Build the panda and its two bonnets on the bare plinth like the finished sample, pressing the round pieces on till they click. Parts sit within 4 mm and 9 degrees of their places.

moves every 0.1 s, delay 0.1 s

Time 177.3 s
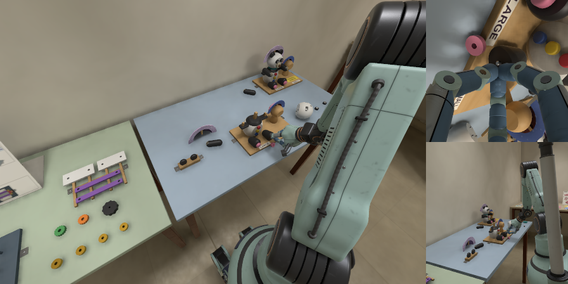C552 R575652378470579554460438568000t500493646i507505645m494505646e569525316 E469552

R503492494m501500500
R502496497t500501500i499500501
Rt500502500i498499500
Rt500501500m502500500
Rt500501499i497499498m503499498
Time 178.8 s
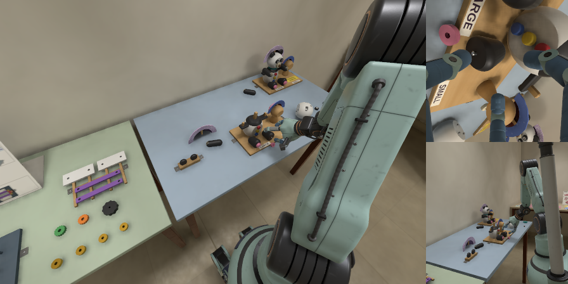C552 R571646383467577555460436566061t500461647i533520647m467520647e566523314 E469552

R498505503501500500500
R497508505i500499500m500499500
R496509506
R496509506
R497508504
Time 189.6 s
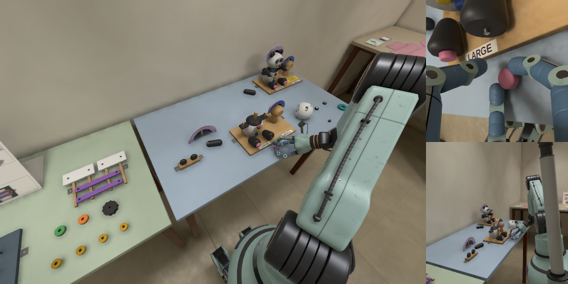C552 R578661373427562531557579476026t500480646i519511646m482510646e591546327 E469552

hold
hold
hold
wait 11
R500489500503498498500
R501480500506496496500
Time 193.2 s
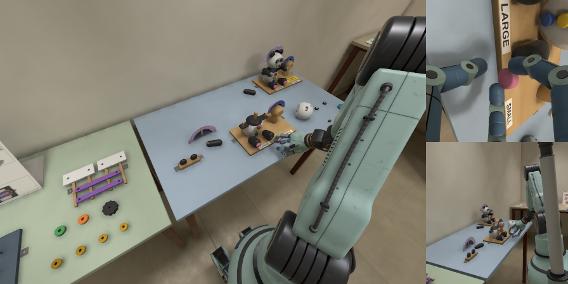C552 R579656373458577548507450586026t500480646i519511646m482510646e578530318 E469552

R499502501512480481500
R498502502511480481500
R496504506509484484500
R495506508506489489500
R497505506
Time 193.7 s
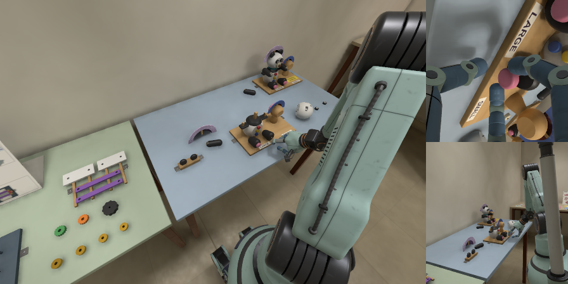C552 R578658375467579551462439569026t500480646i519511646m482510646e574529318 E469552

R499501502500498499500
R500500500
hold
hold
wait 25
R499500504
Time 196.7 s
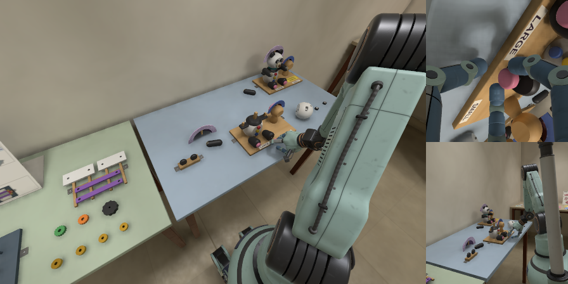C552 R577659376467580551458439567026t500480646i519511646m482510646e573530320 E469552

R497500508500499500500
R497500508
R497500505500499500500
R498500503
R498500503
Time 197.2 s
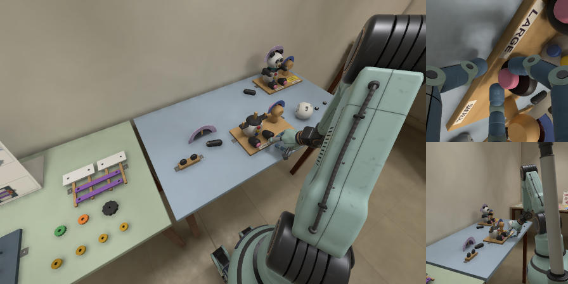C552 R576659379467580550457440567026t500480646i519511646m482510646e572530321 E469552

R498500503
R499500502
hold
R500500500
hold
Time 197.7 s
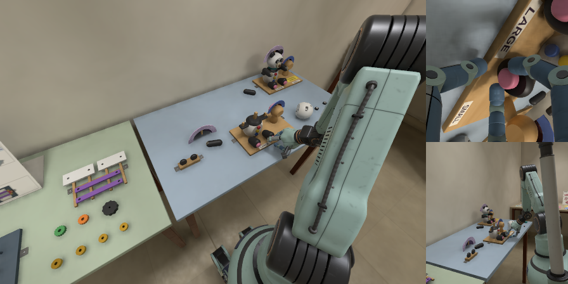C552 R575659380466580550457439567026t500480646i519511646m482510646e572530321 E469552

hold
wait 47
R499500500500502500500
R498500500500503500500
hold
R500500500500501500500
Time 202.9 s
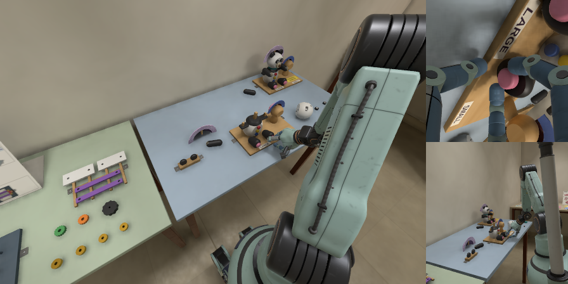C552 R575659380468580551458439568026t500480646i519511645m482510646e571530321 E469552

hold
hold
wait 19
Rt500499500i500500501m500501500
Rt500496501i502501501m497502501
Rt500495501i503502501m496503501
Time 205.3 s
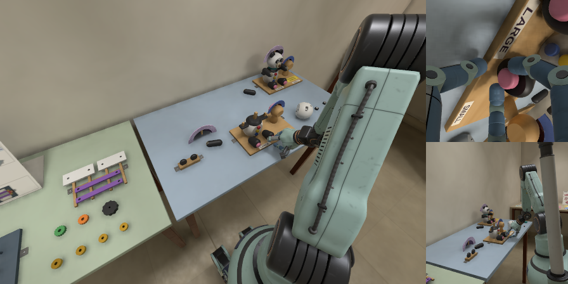C552 R575659380468580551459439568027t500479646i520511646m481510646e571530321 E469552

hold
Rt500498500
hold
hold
R500500499
R503499494
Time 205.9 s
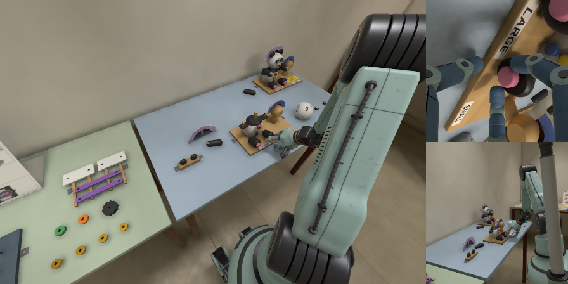C552 R575659380468580551459439568035t500474647i522512647m478513647e571530321 E469552

R506499490t500505500i495498500m504497500
R505499493
R501499499t500505500i495497500m505497500
Rt500505500i495497500m505497500
R499500502t500505500i495497500m505497500
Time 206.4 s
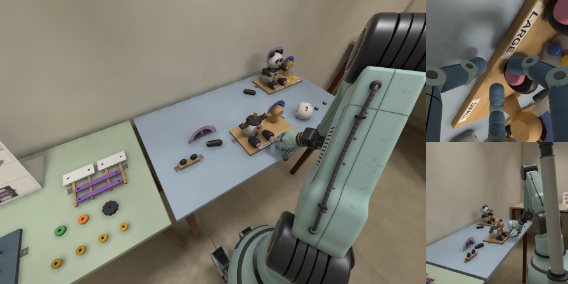C552 R577658377468580551459439568026t500479647i518511647m482510647e572529320 E469552

R499500502t500505500i495497500m505497500
Rt500505500i495497500m505497500
R499499501t500505500i495497500m505497500
R499499502t500505500i495497500m505497500
Rt500505500i495497500m505497500
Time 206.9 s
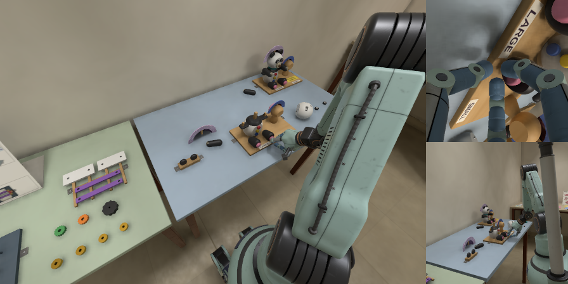C552 R576658378468580551459439568010t500487647i511506647m489506647e572529320 E469552

R499500501t500505500i495497500m505497500
Rt500505500i495497500m505497500
R499499501t500504498i494496497m506497497
R499499502t500506497i493496496m507496496
R499500502i493496496m507496496
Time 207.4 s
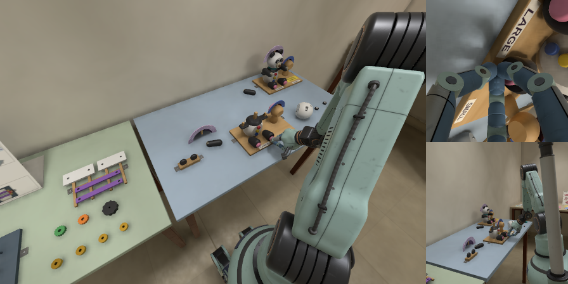C552 R576658378468580551459439568000t500492648i506504648m493503648e571529320 E469552

R498500503
R497500505
R496500507
R495501509
R493502511t500507497m507500497
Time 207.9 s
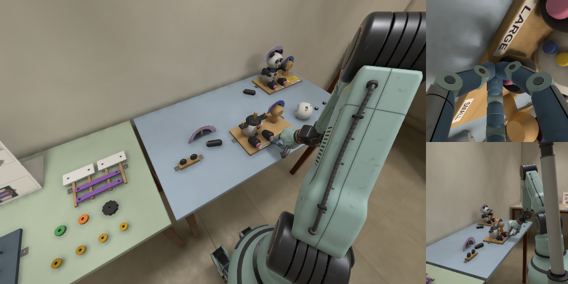C552 R575658380468580551459440568000t500491648i506501647m493501647e570529321 E469552

R492502513501500500500i494501497
R492502514t500508496i494503498
R492503514
hold
Rt500510496i495507500
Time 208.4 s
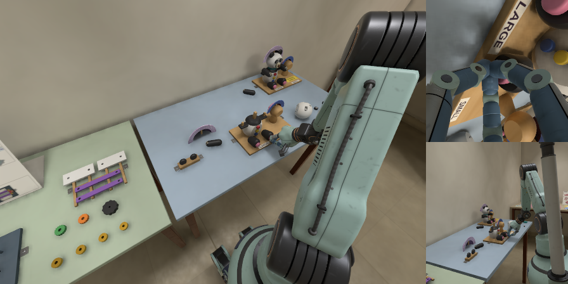C552 R574657382469580552459440568005t500486649i506494644m493494645e569529322 E469552

Ri495508500m507507500
hold
Rt500510495i495509500m506508499
R494504510
R496504506t500509496i496509501
R499503501t500509496i496509501m506508500
R502503496i496509501
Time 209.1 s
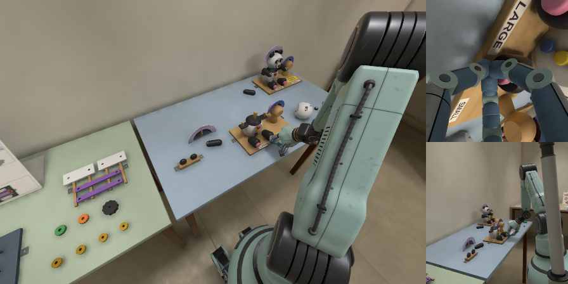C552 R574657382469580551459440568005t500486649i506495643m492495644e569529321 E469552

R504499490t500506497i497507501m505506500
R506490483t500493499i508511502m494509501
R504480480498500502500t500476501i522516502m479515502
R490470485494499505500t500474500i528518500m474517500
R476464494489498508500t500478500i523513500m478514500
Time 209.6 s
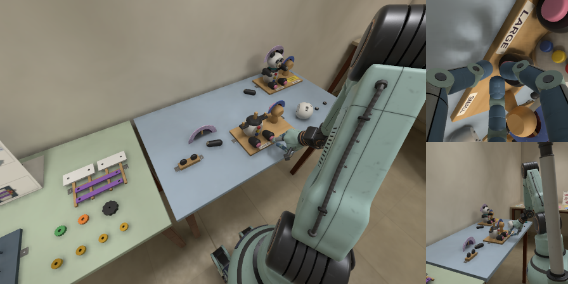C552 R577653374468580551460439569018t500481647i513509647m487508647e571525315 E469552

R467465501486498509500t500489499i512507499m488507499
R462469505484498508500i505502500
R458476507483498506500t500499500i501500500
R455482508481498504500i500499500m499500500
R451489508480500500500t500501500m500499500
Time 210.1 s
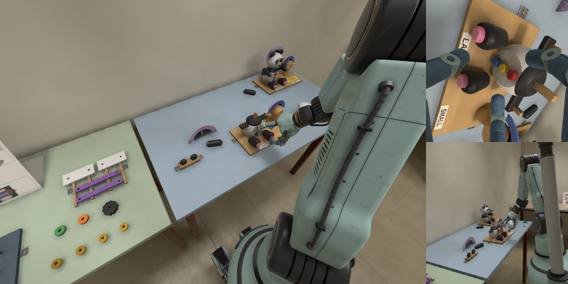C552 R559636373456585529464454581065t500459647i535522647m466521647e558517306 E469552

R450495508481501497500
R449498509482503494500i499499500
R450502508484505490500
R450507507488506487500t500501500i499499500
R451511507491507486500i499499500
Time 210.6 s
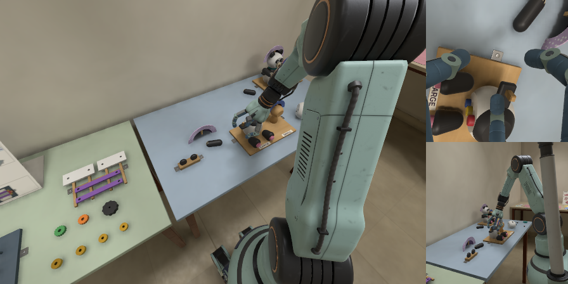C552 R531634376465594499465488593064t500460647i534521647m466520647e545519311 E469552

R453518507495508485500
R456524506499509485500
R461528505502508487500
R468527504504507490500
R474523502504506493500
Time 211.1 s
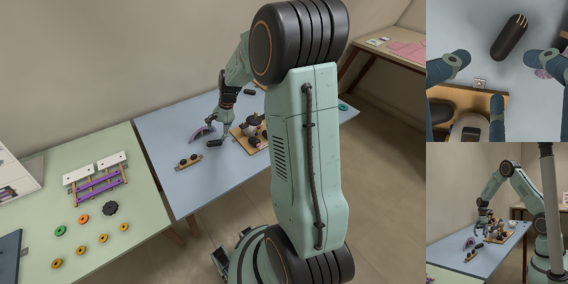C552 R507645378492600495477503597063t500461647i534520647m466520647e530526317 E469552

R480517502503505495500
R490509501502503497500
hold
hold
hold
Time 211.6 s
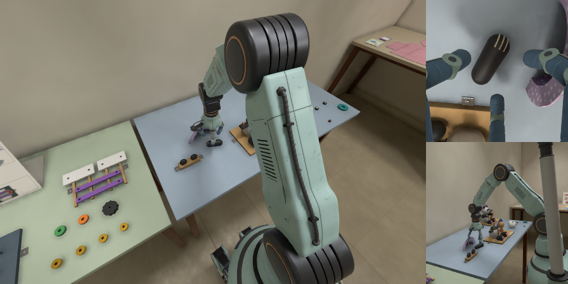C552 R499652379501600500485500599063t500461647i534520647m466520647e523531320 E469552

hold
R504507502
R508514503500499500500
R507519503
R505520502500499501500
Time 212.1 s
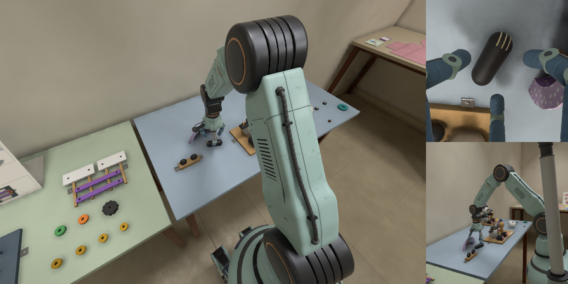C552 R501655380500600500484500599063t500461647i534520647m466520647e523532322 E469552

R502517501
R501512500t500506500i495497500m505497500
R500507500t500512500i490494500m510494500
R500503500t500513500i490494500m510494500
Rt500513500i490494500m510494500
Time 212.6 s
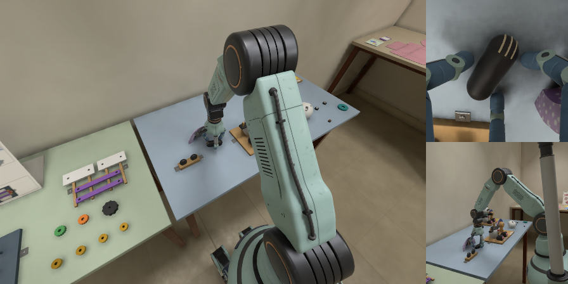C552 R502663380500600500483500599052t500467647i529517647m470518647e522536326 E469552

Rt500501500i495497500m510494500
Rt500504498i498497498m502497498
Rt500507496i494495496m505495496
Rt500512495i491493495m506495495
Rm507494497
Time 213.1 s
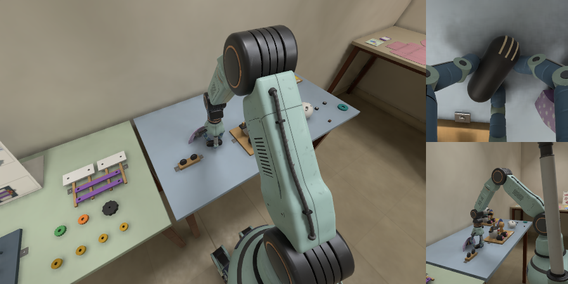C552 R502663380500600500483500599038t500472647i522515646m478514646e522536326 E469552

Ri494493498m505494498
Rt500510497i497493498m504493498
hold
hold
hold
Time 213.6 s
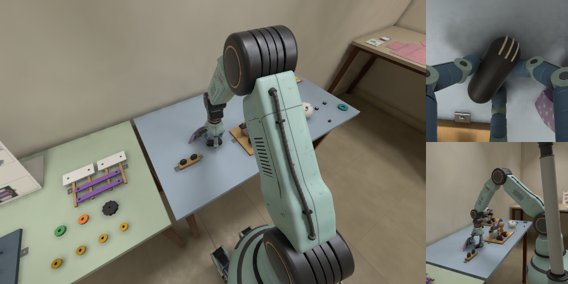C552 R502663380500600500483500599034t500472647i519514645m481514645e522536326 E469552

hold
Ri498492498m502493498
hold
R500498500
R500496500
R500494500
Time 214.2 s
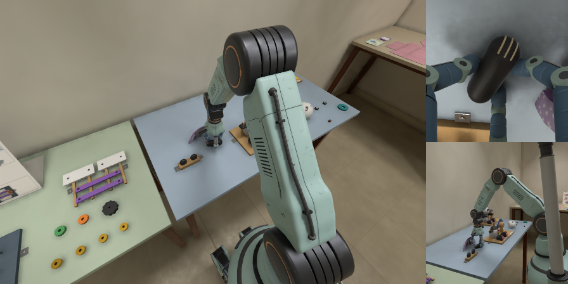C552 R502663380500600500483500599034t500472647i519513645m481514645e522536326 E469552

R500492500m501492499
hold
R500498500
Rt500512496i499492499
hold
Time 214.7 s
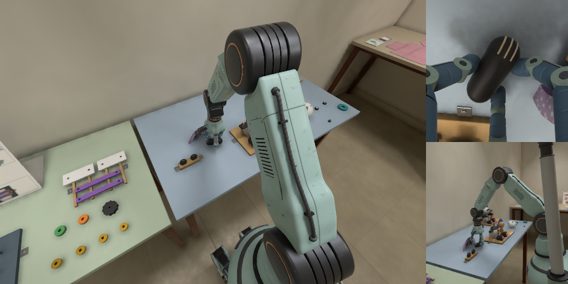C552 R502660380500600500483500599034t500472647i519513645m480513645e523535324 E469552

R500498500
R503488500500496499500
R507477501500491499500
R512475501500483500500
R515479501501475499500
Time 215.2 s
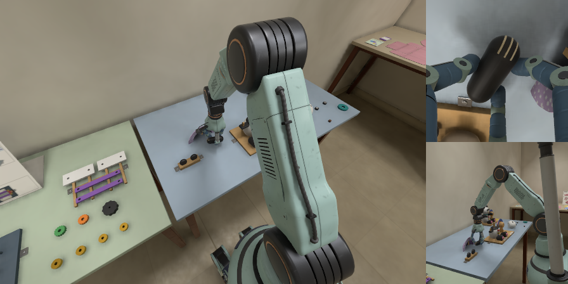C552 R503655380500600501477500597034t500472647i519513645m480513645e524532322 E469552

R516482501501472499500
R516484501500471498500
R517486501500471498500
R516486501500471498500
R516487501500471497500
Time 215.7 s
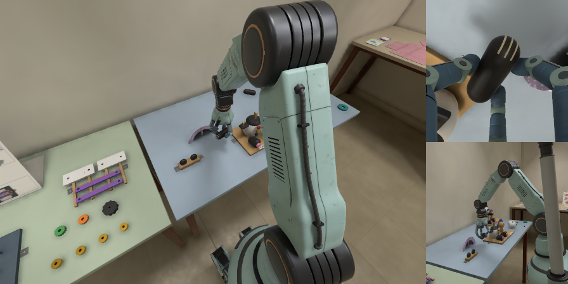C552 R512645381502600502432499573034t500472647i519513645m480513645e529526317 E469552

R516487502500471497500
R516487502499471497500
R516488501499471497500t500512495i500492498m500492498
R516487501499471497500
R516487501498471497500
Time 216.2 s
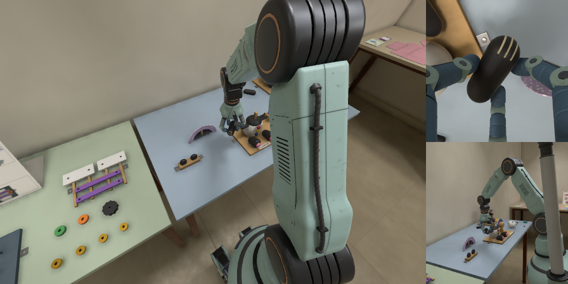C552 R521638382505600504403504526034t500472647i519513645m480513645e533522313 E469552

R517487502498471497500
R517487502499471497500
R519487501498471497500
R521489501498472497500
R518499502499478498500
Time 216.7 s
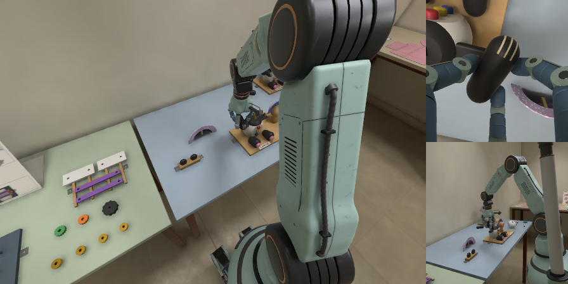C552 R531631383508600505405509471034t500471647i520513645m480513645e536520310 E469552

R514508502499486498500
R508508502499493498500
hold
hold
hold
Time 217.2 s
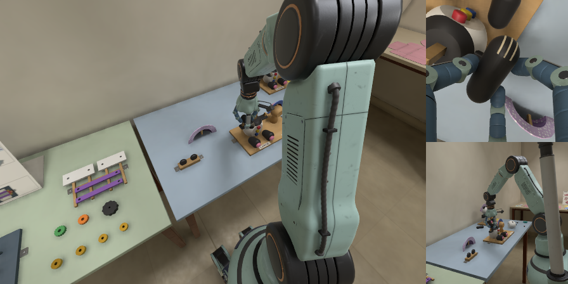C552 R537632384510599505415511449034t500471647i520513645m480513645e538520311 E469552

R500503498500500501500
R499507497501500502500
R499507498
R499506500
R500505500
